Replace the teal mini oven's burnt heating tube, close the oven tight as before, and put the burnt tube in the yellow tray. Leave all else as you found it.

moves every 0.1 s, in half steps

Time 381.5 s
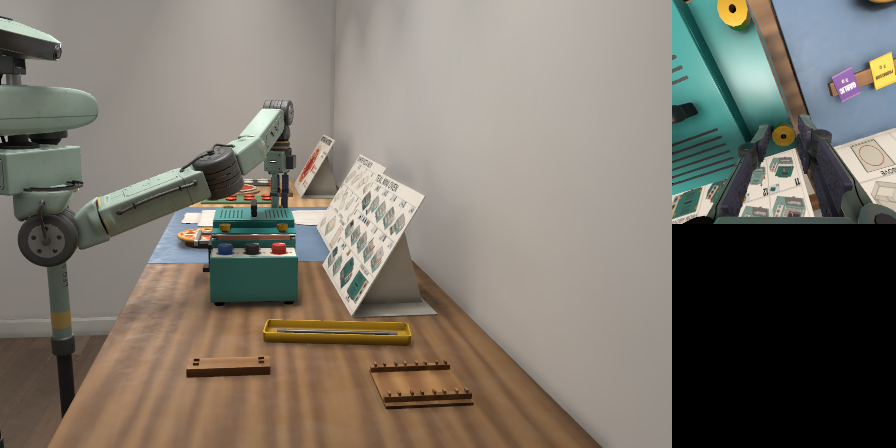C511 R465575681500600500510500599034e441544599

R502500500500374498500
R500500500500390500487
R500500500500472500500
R500500500500564500500
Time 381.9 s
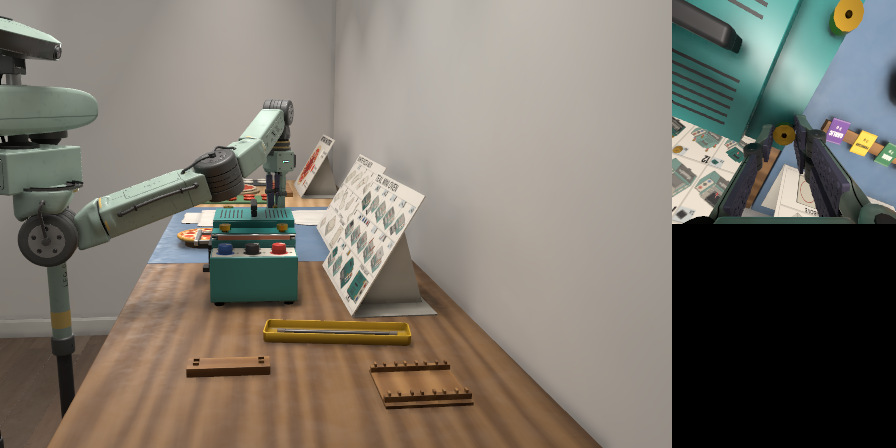C511 R466575681500600500448500585025e441545600

R500500500500618500500
R500500500500626500495
R498500500500630500500
R498500500500626500500e500500500
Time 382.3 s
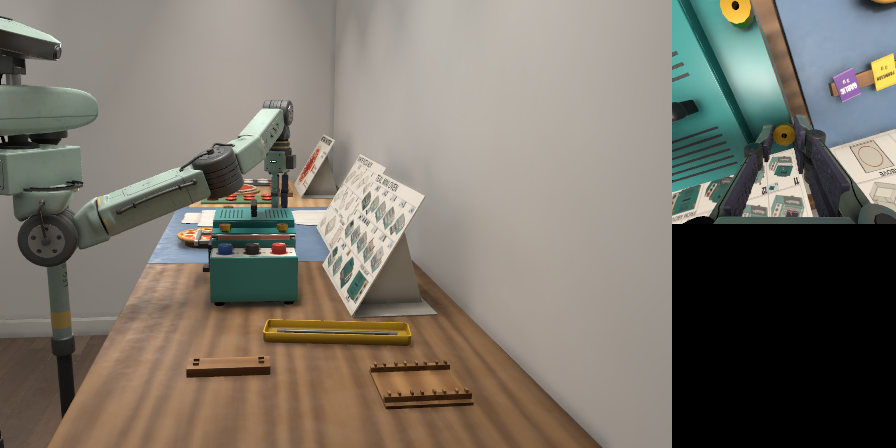C511 R465575681500600500530500595024e441543599

R498500500500626500500
R498500500500626500500
R500500502500630500500
R500500502500628500500
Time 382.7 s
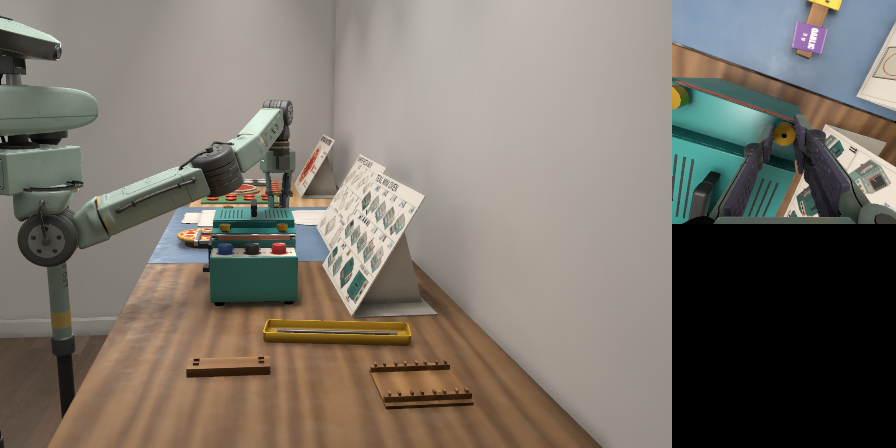C511 R465575681500600500593500536024e440542599

R500500502500626500500
R500500502500628500500
R500500502502628500500
R500500502502628500500
